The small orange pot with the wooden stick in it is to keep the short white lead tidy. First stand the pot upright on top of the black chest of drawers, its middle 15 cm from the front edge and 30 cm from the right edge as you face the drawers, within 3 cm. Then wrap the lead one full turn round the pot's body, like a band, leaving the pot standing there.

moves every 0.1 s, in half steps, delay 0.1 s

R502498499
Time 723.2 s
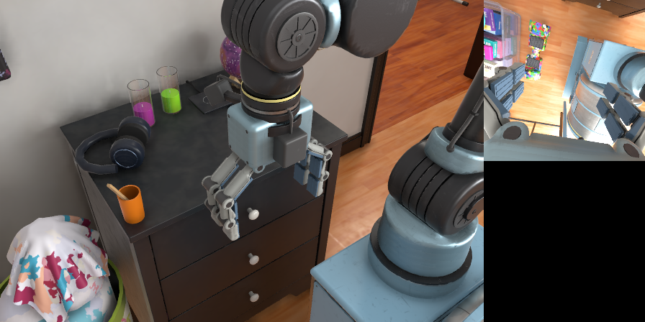C540 R501608360500600499584501555120

R495502503
R487506511502502500495
R474512522502506500500
R462516536500508500495
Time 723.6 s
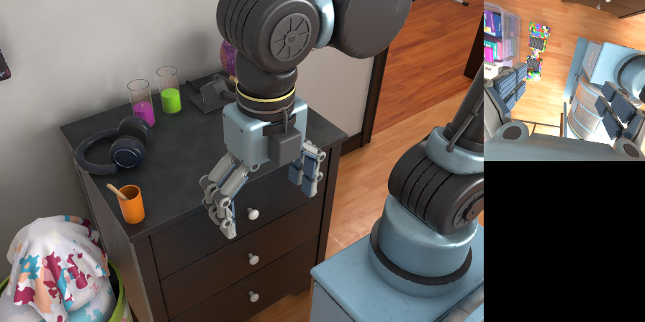C540 R498609363500600500585500553115

R446522552500512500500
R431530567502514500493
R419534576502516500500
R413536581502518500494
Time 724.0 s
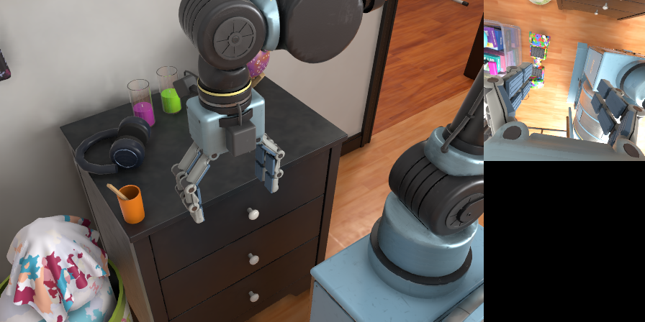C540 R486614375500600499589500546104

R411538585502518500500
R410538587502518500494
R410538587502518500500
R408538586503518503493
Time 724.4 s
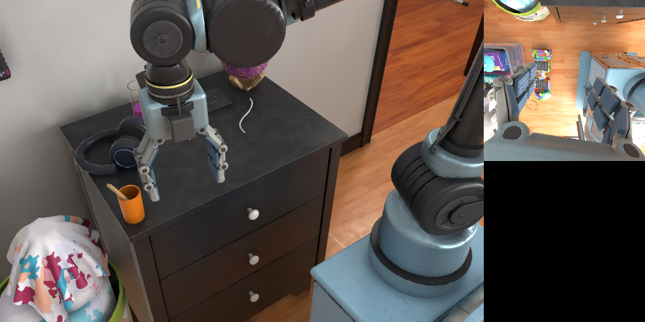C540 R467623393501600499594500534093

R411538585503518503500
R413538581502516500494
R419538576502512500500
R427540568501510502496
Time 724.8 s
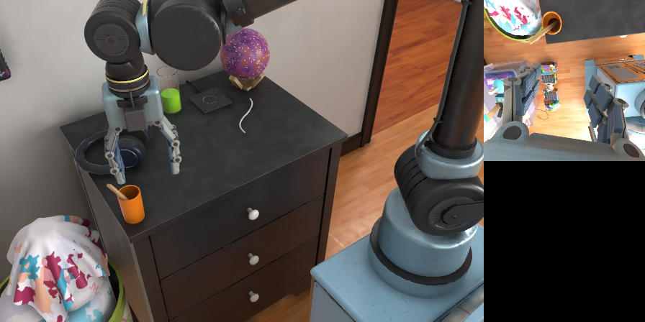C540 R448632411501600499597499522080

R440534557
R452528544502504500500
R466520529
R479514517
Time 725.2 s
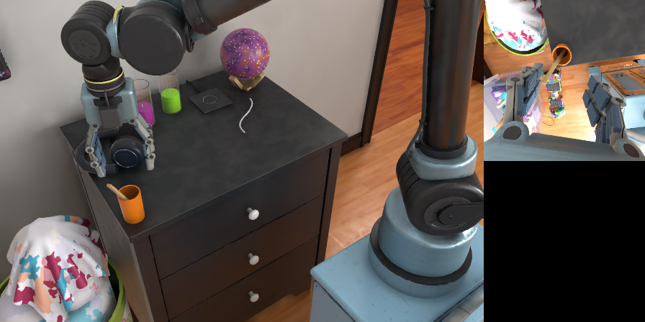C540 R436639423501600499598500518076

R489506510
hold
hold
R500498498
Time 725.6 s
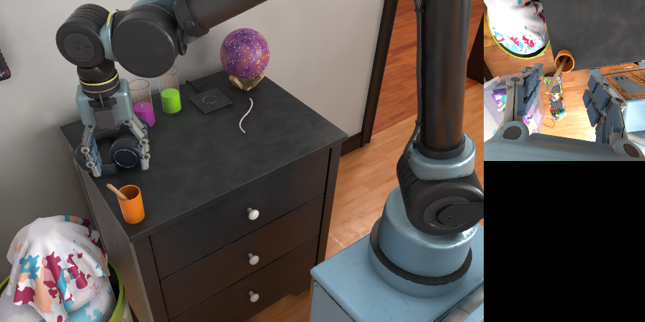C540 R434640425500600500598500518076

hold
hold
hold
R501496496
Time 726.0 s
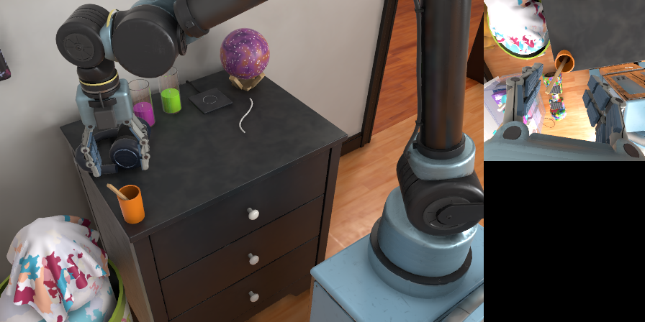C540 R434640425500600500598500518076

hold
hold
R500500498
R500508502
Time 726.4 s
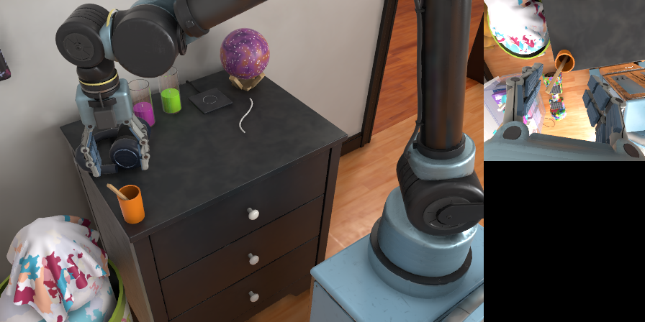C540 R434640425500600500598500518076

R498520508500500500497
R497542512
R496562509502500500495
R497576505
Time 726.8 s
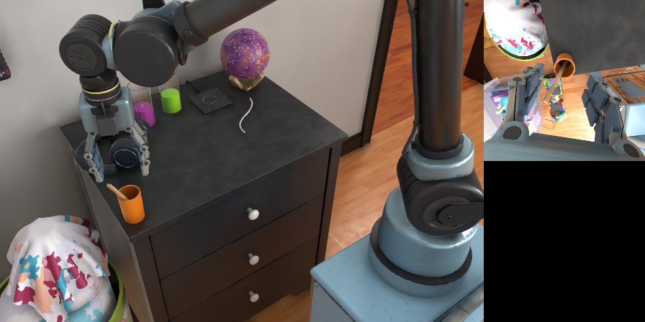C540 R433647427500600500598500518071

R500582502500500500495
R502572500
R500554500500500500497
R500532498
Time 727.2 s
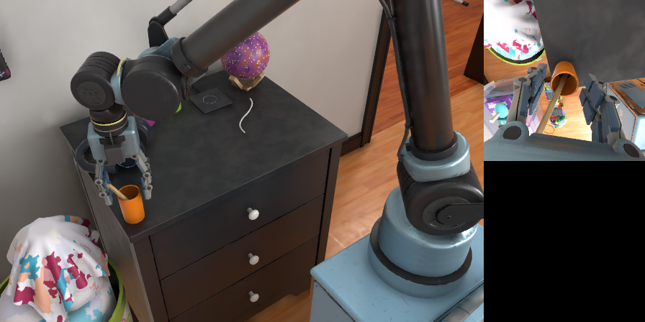C540 R433664428500600500598500518063

R500516498
hold
R500500498
hold
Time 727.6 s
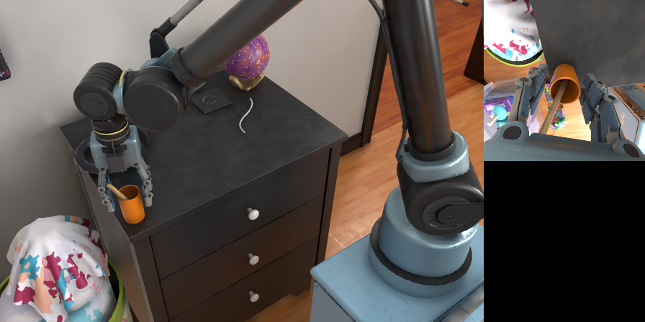C540 R432667428500600500598500518062

hold
R500496498500500500480
hold
hold
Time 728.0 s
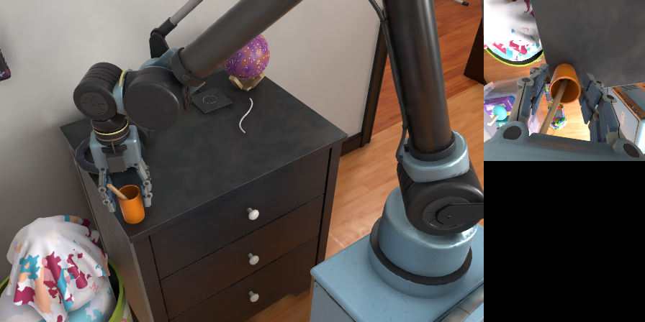C540 R432667428500600500598500518051

hold
hold
R500498498500500500495
hold
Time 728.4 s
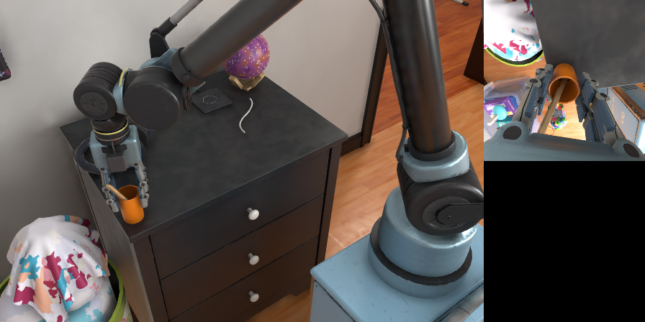C540 R432667428500600500598500518045

hold
R502492499
R504484501
R508474508500506500500
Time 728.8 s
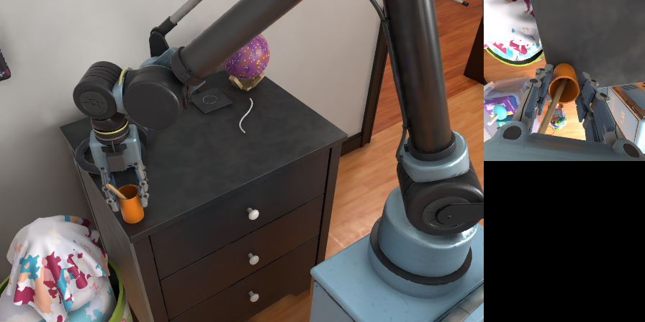C540 R433666428500600500598500518045

R516470518500512500500
R532470535502522500500
R546476553502536500500
R559486569500550500500
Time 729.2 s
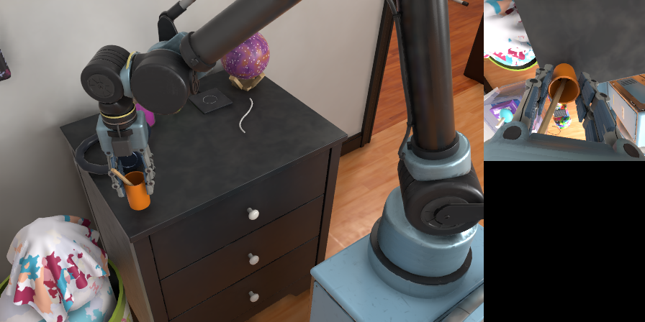C540 R437661434500600500600500506045

R567492579500560500500
R570496582502564500500
R572498584502566499500
R572498584502568499500
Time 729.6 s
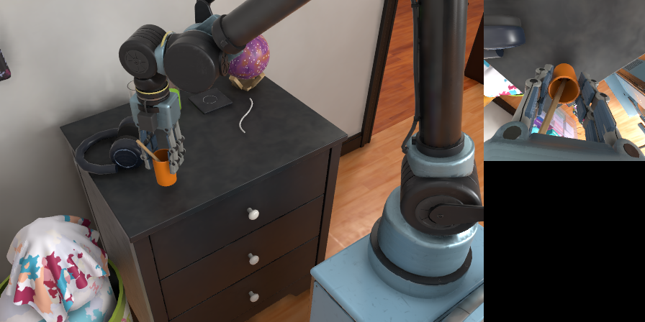C540 R451660451499600500593500463045

R572498584502568499500
R572496584502568499500
R572498584500566500500
R569502579500562500500
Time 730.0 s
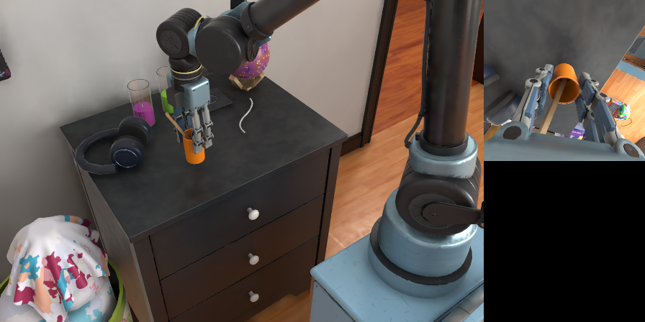C540 R468660472499600499559500419045

R562506571502556499500
R549514558502544499500
R537522542502532499500
R520524526502518499500
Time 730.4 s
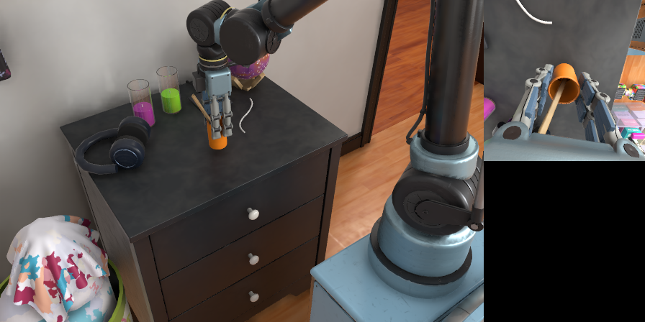C540 R478663484499600499531500405045

R510524511502508499500
R503516503
R500508500500500500500
hold
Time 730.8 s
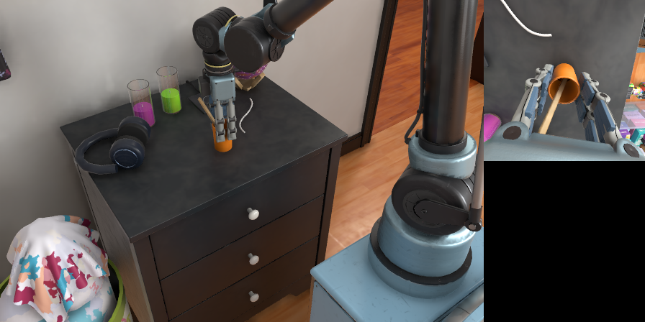C540 R480667486500600500525500403045

hold
R500502498500500500510
hold
R500500498500500500506
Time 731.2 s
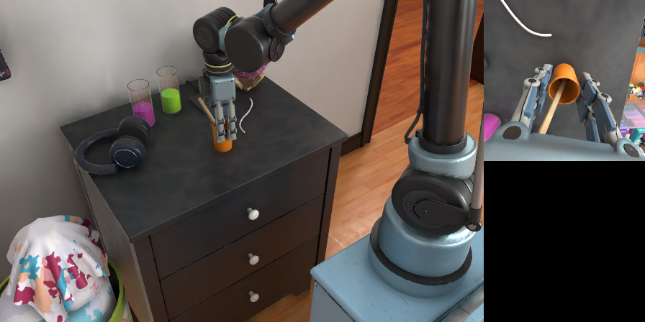C540 R480668486500600500525500403054

R500496498
R502494499500500500507
R508494500
R524496504500498500500
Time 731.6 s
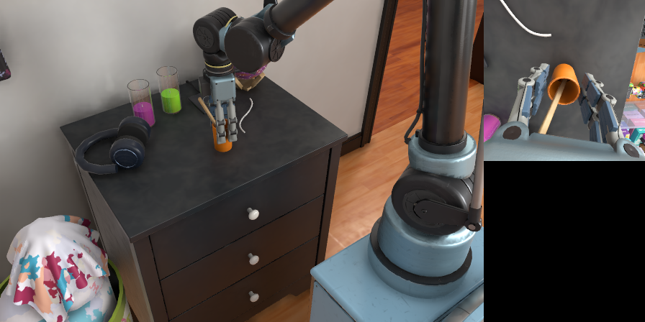C540 R481667486500600500525500403061

R543496509500496500500
R560496515500490500486
R570496518500478500500
R562496518502464500481
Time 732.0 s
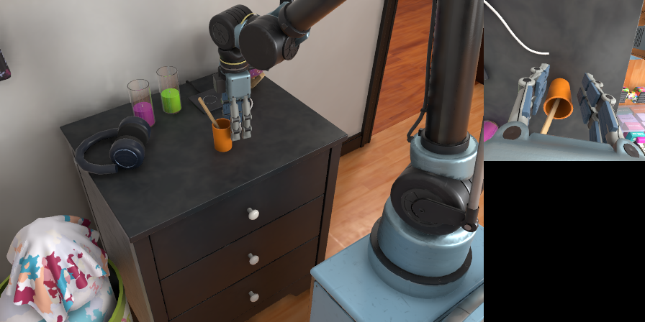C540 R490667489500600499531500405049

R543498517502450499500
R520498518500440498500
R501500519500432498500
R492500516500428500500
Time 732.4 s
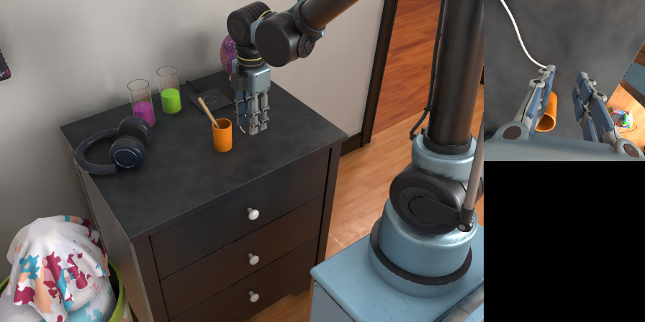C540 R498667494500600500569500428038

R488500515500428500500
R490500516500428500500
R489502518500428500500
R489500518500428500500
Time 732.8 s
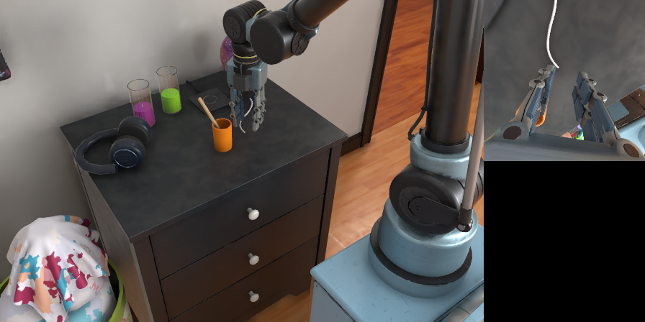C540 R496668497500600500594500467038

R487500517500428500500
R490500516502430500500
R490500516502434500500
R493500513500444500500
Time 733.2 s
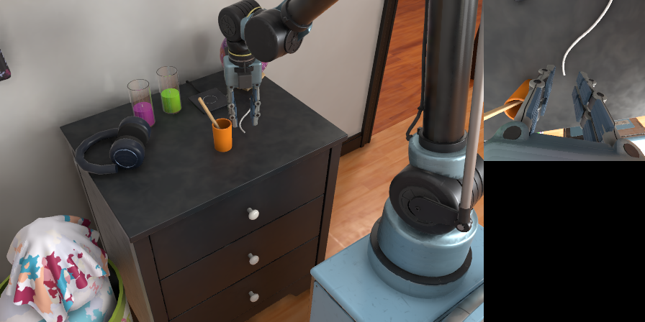C540 R493669501500600500598500518038

R494500509500460500500
R497498503500478500500
R500496500500490500500
hold
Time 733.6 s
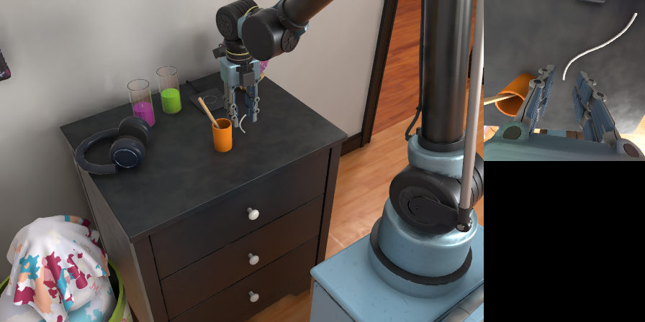C540 R492669503500600500590500543038

hold
hold
R501502496500502500497
R501506494500500500490
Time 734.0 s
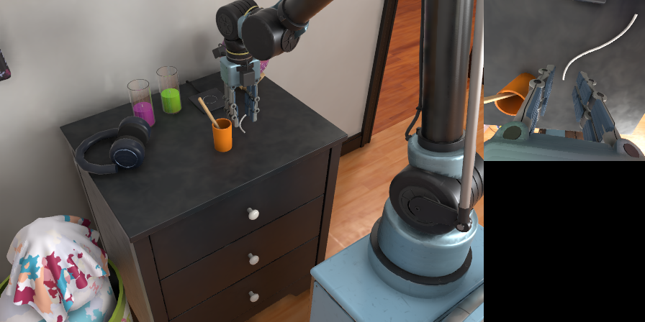C540 R492669503500600500590500543038

R505514489
R506520485500500500495
R506524485
R505524489
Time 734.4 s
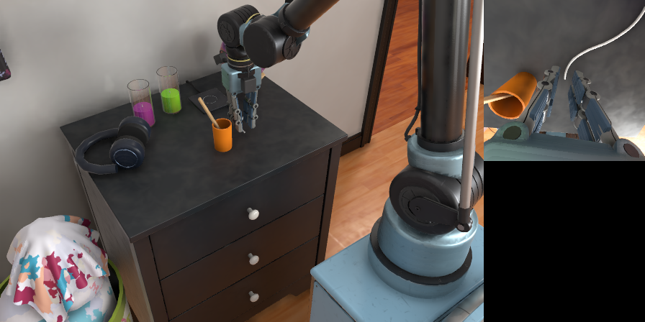C540 R493673501500600500590500543023

R504522493
R501518496
R500512498
R500506498
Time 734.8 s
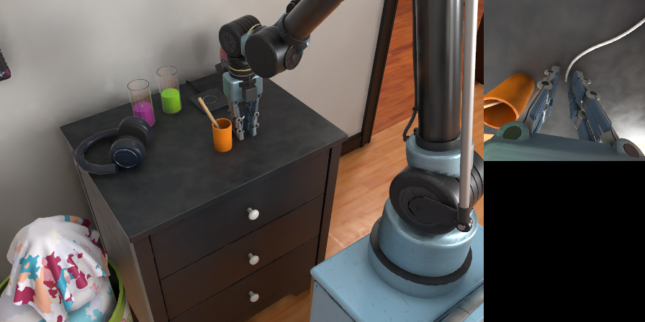C540 R493678499500600500590500543023

R500504498500500500497
hold
hold
hold
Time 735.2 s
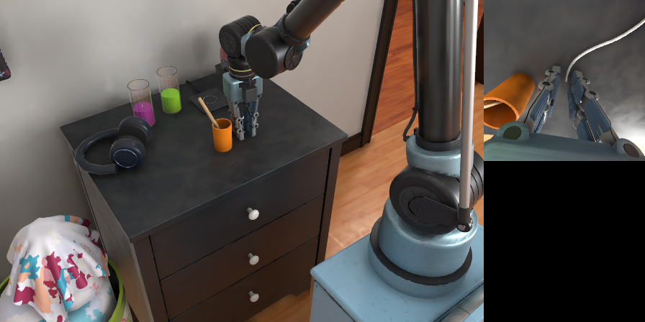C540 R493678499500600500590500543021

hold
R500502498
R500500498500500500490
R502498499500500500490
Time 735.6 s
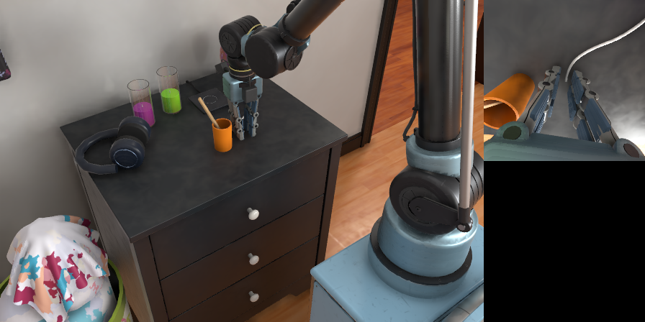C540 R493678499500600500590500543020

R502498499500500500482
hold
hold
hold
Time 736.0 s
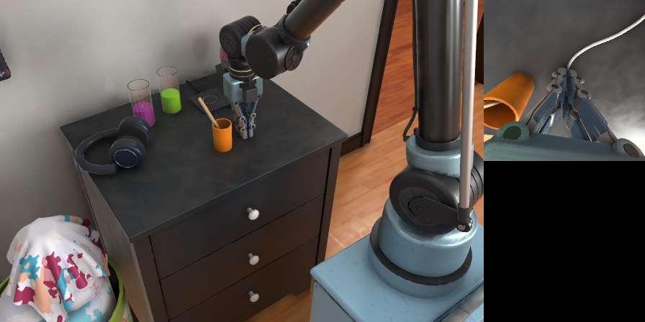C540 R493678499500600500590500543003

hold
hold
R501496494500498500500
R503496488500494500500
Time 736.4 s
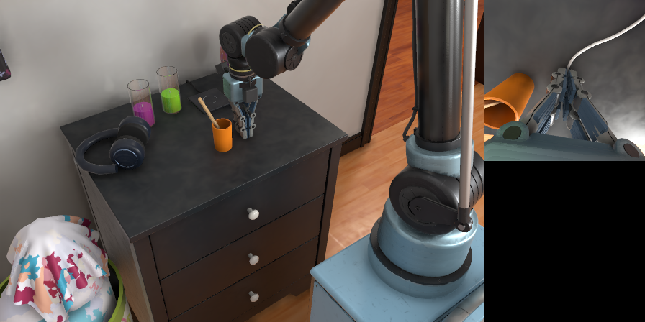C540 R493678499500600500590500543003

R508498469500484500500
R515498448500474500500
R522496421500460500500
R526496404500450500500
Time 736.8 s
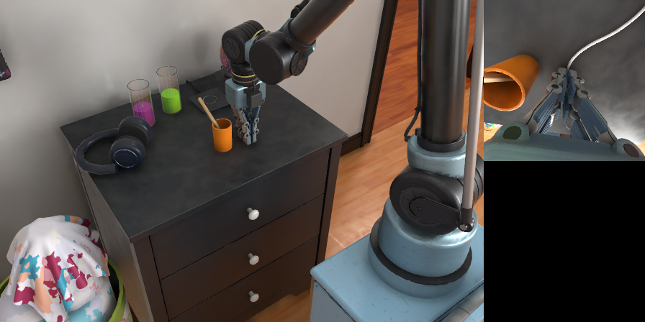C540 R495678491500600500583500556003

R526496399500442500500
R519498408498436500500
R507498430498432500500
R492498457498432500500
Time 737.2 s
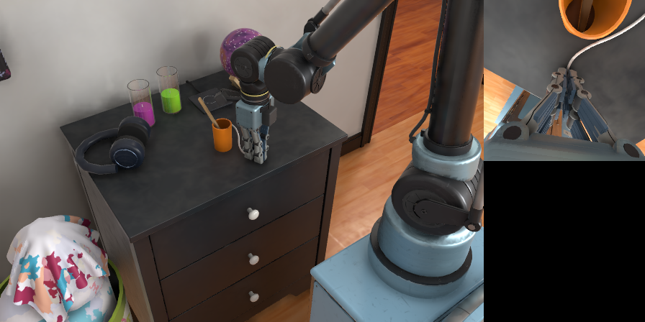C540 R500678471500600501551499586003

R479496484498430500500
R470498503498428500500
R467498514500426500500
R466498518500428502500
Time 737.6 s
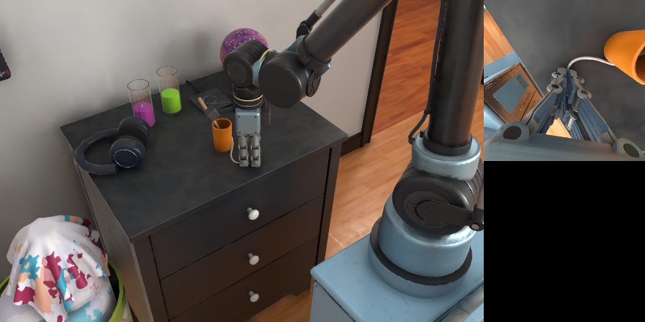C540 R495678469501600500501500600003

R470496519500438502500
R477496517500450500500
R484498513502466500500
R492498506502480500500
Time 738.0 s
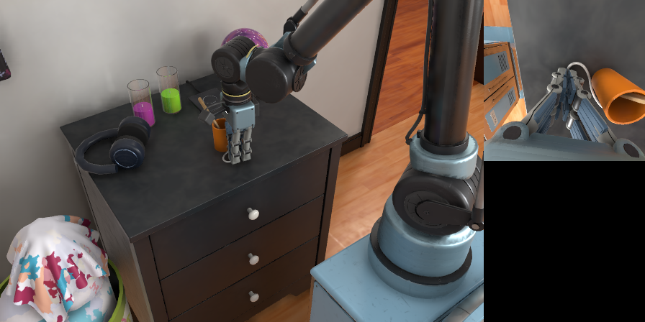C540 R489678473500600500460500591003

R498498501
R500498500500498500500
hold
hold
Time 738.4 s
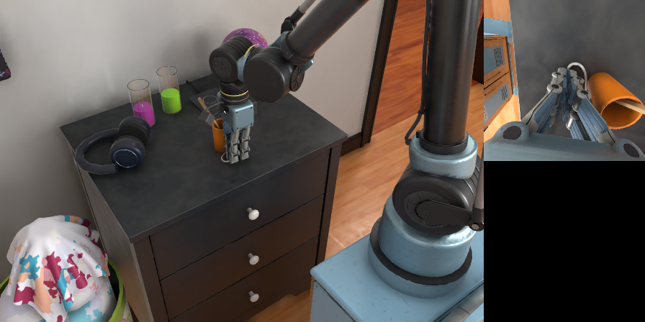C540 R489678474500600500454500589003

hold
hold
hold
hold
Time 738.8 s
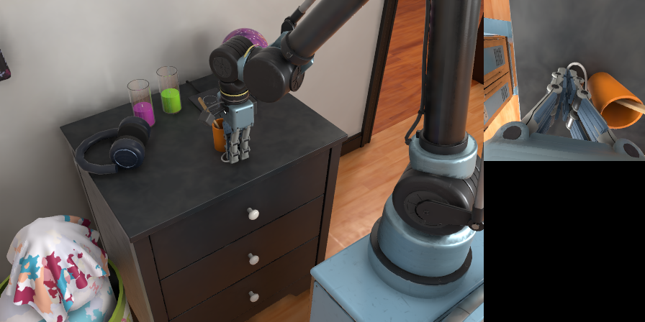C540 R489678474500600500454500589003

R500496498500502500500
R502496499500508500500
R504498499500520500500
R508498500500534500500
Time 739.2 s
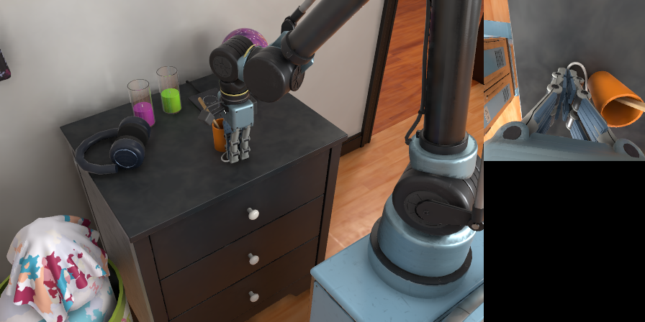C540 R489677474500600500458500591003

R512498501500550500500
R515498500500562500500
R516498500500568500500
R516498500502570500500
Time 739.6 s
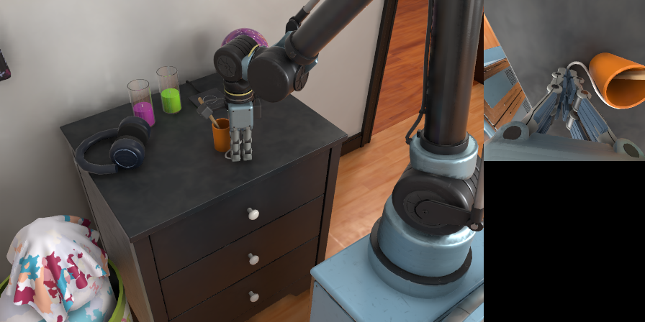C540 R491678474500600500496500600003

R514496501502564500500
R512496501500554500500
R510498501500540500500
R506498500500526500500
